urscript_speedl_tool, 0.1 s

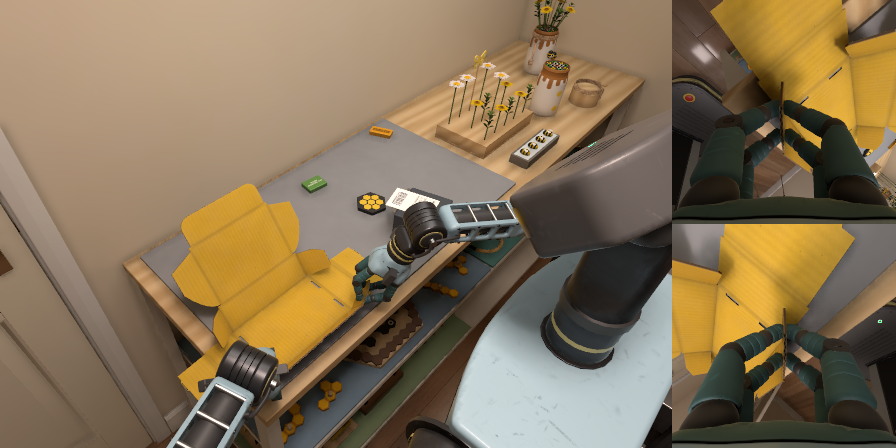R 63 790 631, -46 89 2, 87 45 -18, 0, tips 19 -5 129, 19 7 131, -19 6 130, -19 -7 130. L -128 788 433, -3 89 45, -20 -45 87, 0, tips 19 4 130, 19 -8 130, -19 -6 131, -19 6 130. Base. Camera 846, 0 69 73, 100 0 0

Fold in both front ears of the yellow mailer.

speedl(in_tool([-0.007, -0.022, -0.004, -0.23, 0.02, -0.64]), a=5) # right
rq_move(255) # right
set_thumb([-0.009, -0.008, 0.001]) # right
set_index([0.000, -0.004, -0.011]) # right
set_middle([0.000, 0.000, 0.000]) # right
set_ring([0.000, 0.000, 0.000]) # right
speedl(in_tool([-0.006, 0.017, -0.003, 0.23, 0.01, 0.63]), a=5) # left
rq_move(255) # left
set_thumb([0.000, 0.000, 0.000]) # left
set_index([0.000, 0.000, 0.000]) # left
set_middle([0.000, 0.000, 0.000]) # left
set_ring([0.000, 0.000, 0.000]) # left
set_base([0.000, 0.000, 0.00])
